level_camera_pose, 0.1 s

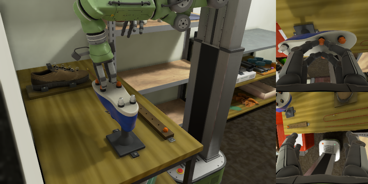R -29 270 1168, -18 87 -45, -44 34 83, 126, tips 18 -74 147, 18 74 147, -18 74 147, -18 -74 147. L -101 339 710, 15 99 7, -38 -1 93, 11, tips 18 12 146, 18 -15 146, -18 -7 144, -18 5 144. Base. Camera 538, 1 47 88, 100 -2 0
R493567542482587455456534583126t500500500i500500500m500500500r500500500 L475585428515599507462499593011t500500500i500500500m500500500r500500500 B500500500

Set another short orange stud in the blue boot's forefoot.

L475585427515599506463500593000t500494498i500511496m500504498r500496498
